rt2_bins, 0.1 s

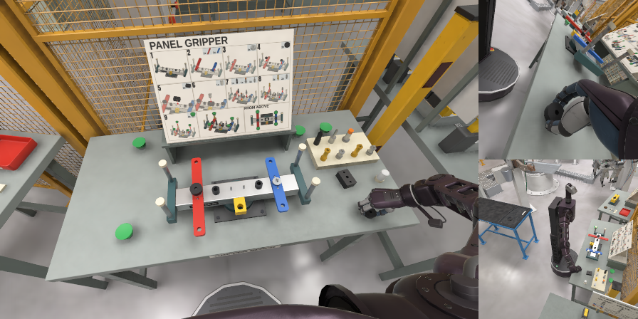R 329 -468 11, 0 0 -100, 34 94 0, 30, tips 13 18 104, 20 60 105, 5 60 105, -9 34 53, -18 33 48. Base. Head -8 55. Camera 122 -14 691, 57 -8 -82, -14 -99 0

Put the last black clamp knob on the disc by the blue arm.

0 128 128 128 128 128 128 210 128 128 128 128 128 128 128 128 128 128 128 128 128 128 128 128 128 128 128 128
